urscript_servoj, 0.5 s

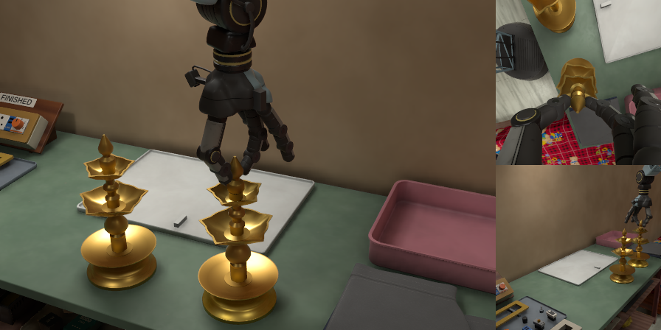R joints -17 16 -20 114 7 51 -13, 620 4 283, 0 0 -100, 99 12 0, 21, tips 0 -25 176, 30 101 174, 0 20 178, -30 100 175. Torso joints 487. Base. Camera 47 -746 780, 55 69 -46, 78 -63 -2
servoj([-0.3007, 0.2838, -0.3444, 1.9820, 0.1269, 0.8962, -0.2307])
rq_move(219)
set_thumb([0.000, -0.025, 0.176])
set_index([0.030, 0.101, 0.174])
set_middle([0.000, 0.020, 0.178])
set_ring([-0.030, 0.100, 0.175])
set_torso([0.487])
set_base([0.000, 0.000, 0.0000])

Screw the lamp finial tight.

servoj([-0.4272, 0.2986, -0.4950, 1.9838, 0.1846, 0.8986, 0.6011])
rq_move(244)
set_thumb([0.000, -0.009, 0.170])
set_middle([0.000, -0.001, 0.169])
set_ring([-0.030, 0.098, 0.175])
set_base([0.000, 0.000, -0.0002])
